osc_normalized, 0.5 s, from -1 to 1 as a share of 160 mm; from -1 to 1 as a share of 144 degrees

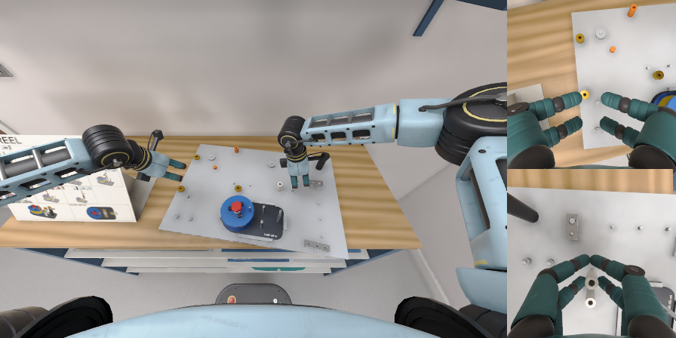R 470 -166 85, -2 -29 -96, -100 9 0, 0, tips 19 -9 129, 19 6 128, -19 16 130, -19 -15 131. L 464 265 145, 41 -11 -90, -25 -97 0, 21, tips 19 18 109, 19 -18 109, -19 -19 109, -19 19 109. Base. Head 0 52. Camera 129 1 582, 62 0 -78, 0 -100 0

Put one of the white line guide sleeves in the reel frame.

[-0.364, 0.454, 0.188, -0.007, 0.000, -0.038, 1.00, 0.000, 0.030, -0.013, 0.000, -0.048, -0.019, 0.000, -0.051, -0.017, 0.000, 0.049, -0.016, 0.000, 0.000, 0.000, 0.000, 0.000, 0.000, 0.63, 0.000, 0.000, 0.000, 0.000, 0.000, 0.000, 0.000, 0.000, 0.000, 0.000, 0.000, 0.000, 0.000, 0.000, 0.000, 0.000, 0.000]
